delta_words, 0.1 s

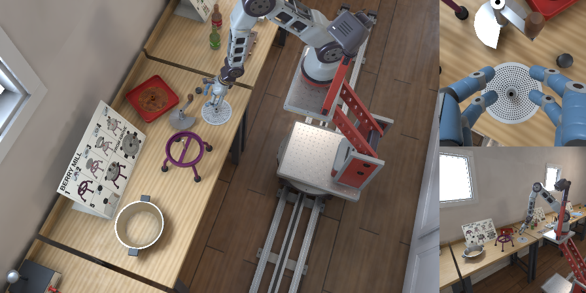R -82 1589 987, -43 90 -6, -13 1 99, 42, tips 19 -30 147, 18 29 147, -18 29 147, -18 -29 146. Base. Camera 1703, -2 91 42, 100 2 0

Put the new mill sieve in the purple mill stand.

R right 11 down 32 near 2 tipaway 0 close 1t500500500i500500499m500500500r500500500 B500500500
